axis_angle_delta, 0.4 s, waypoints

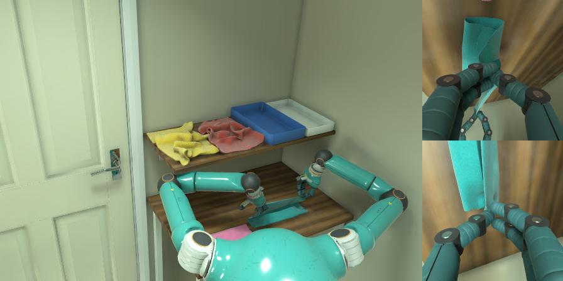R 567 -261 89, 30 13 -95, 88 35 33, 0, tips 0 -6 147, 12 5 148, -12 5 148. L 481 -47 88, 47 -31 -83, 82 50 28, 0, tips 0 5 146, 12 -1 145, -12 -5 148. Base. Camera -812 306 1069, 88 -10 -46, -9 -100 4

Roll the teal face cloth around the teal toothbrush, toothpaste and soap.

right position: -5.1 -2.1 -2.9; rotation: -0.40 0.92 -0.01 7.9; thumb: 0.0 1.1 -0.5; index: 0.0 -0.9 -0.4; middle: 0.0 -0.9 -0.4
left position: -5.0 -2.1 -2.9; rotation: 0.40 0.87 -0.29 10.5; thumb: 0.0 -1.0 -0.4; index: 0.0 0.3 -0.1; middle: 0.0 1.0 -0.4
base: 0.0 0.0 0.0
